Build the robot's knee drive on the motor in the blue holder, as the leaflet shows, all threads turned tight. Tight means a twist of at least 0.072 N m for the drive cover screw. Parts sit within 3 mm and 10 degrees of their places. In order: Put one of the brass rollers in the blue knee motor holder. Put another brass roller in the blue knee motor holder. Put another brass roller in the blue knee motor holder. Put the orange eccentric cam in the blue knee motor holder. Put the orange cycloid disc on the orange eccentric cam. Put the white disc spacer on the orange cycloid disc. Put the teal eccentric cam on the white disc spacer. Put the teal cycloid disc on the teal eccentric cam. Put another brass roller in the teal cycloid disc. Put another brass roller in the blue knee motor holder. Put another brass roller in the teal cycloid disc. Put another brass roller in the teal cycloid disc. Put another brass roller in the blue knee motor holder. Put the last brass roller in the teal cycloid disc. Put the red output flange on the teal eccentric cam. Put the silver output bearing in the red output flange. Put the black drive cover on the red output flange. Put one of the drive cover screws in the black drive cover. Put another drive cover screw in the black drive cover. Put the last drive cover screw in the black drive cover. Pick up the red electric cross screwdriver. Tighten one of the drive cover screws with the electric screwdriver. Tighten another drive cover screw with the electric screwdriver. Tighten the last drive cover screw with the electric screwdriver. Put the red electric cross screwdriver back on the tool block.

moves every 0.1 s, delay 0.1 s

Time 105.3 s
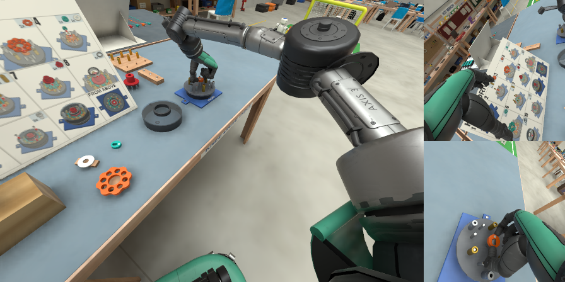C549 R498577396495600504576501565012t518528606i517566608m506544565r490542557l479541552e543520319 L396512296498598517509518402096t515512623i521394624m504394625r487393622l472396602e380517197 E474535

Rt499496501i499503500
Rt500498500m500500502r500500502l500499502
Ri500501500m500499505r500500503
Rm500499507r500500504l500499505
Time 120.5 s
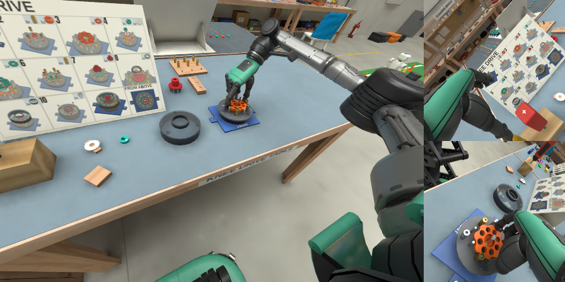C549 R531578367504600497418502442041t515509625i515586625m506545563r490543556l478542551e584532313 L396513296498598517509518402096t515512623i521394624m504394625r487393622l472396602e380518197 E474535

Rt500499500i500501500
Rt500498500i500502500
Rt500498500i500503500
Rt500497500i500503500
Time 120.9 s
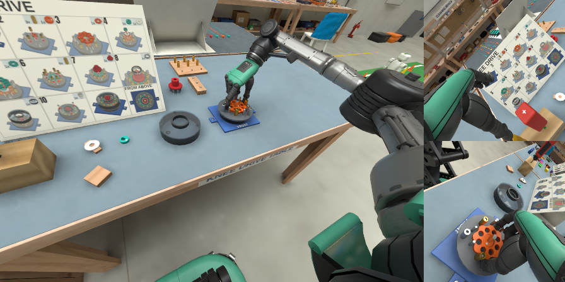C549 R531578367504600497418502442044t516507625i515588625m506545563r490543556l478542551e584532313 L396513296498598517509518402096t515512623i521394624m504394625r487393622l472396602e380518197 E474535

Ri500504500
hold
hold
R499500499i500503500
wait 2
R500493499i501504499
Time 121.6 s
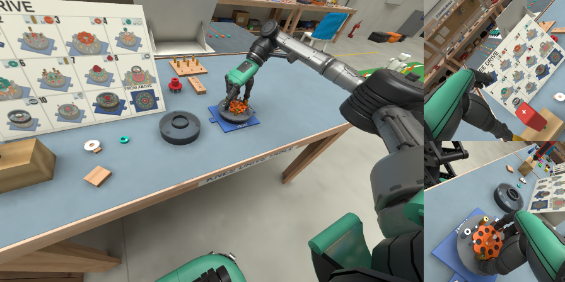C549 R531578367504600497418501443047t515505625i515590626m506545563r490543556l478542551e584532313 L396513296498598517509518402096t515512623i521394624m504394625r487393622l472396602e380518197 E474535

R500486499
R499480500
R497478498t499502500i499499500m500499512r500497510l501497509
R482482491t499507500i499492500e498491501
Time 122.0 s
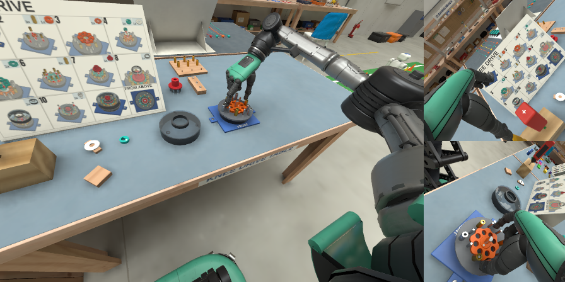C549 R530571367504600497418501442049t515505625i516593625m506545563r490543556l478541551e583530313 L396513296498598517509518402096t515512623i521394624m504394625r487393622l472396602e380518197 E474535

R465487483500499501500t499511500i499487500e497493501
R453491477t500510500i500488500r500500503e493497503
R448493474t500502500i500497500l500501500e490499504
R446496472501500501500t501506499i501494500m500500497r500500498l500501498e487499506
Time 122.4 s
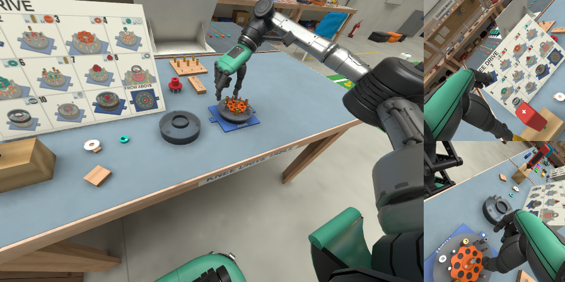C549 R514566359504600497419501442032t515515625i515580625m506544574r490540566l479538560e580527314 L396512296498598517509518402096t515512623i521394624m504394625r487393622l472396602e380517197 E474535

R445499472t500501500i500497500m499500500r500499500l500501500e483499507
R445500473r500500501e479499507
R444499473501499501500t500505499i500492499m500500499r500500499l500500499e475499507
R444499472t501500500i499500500m500500501r500500501l500499500e471499507
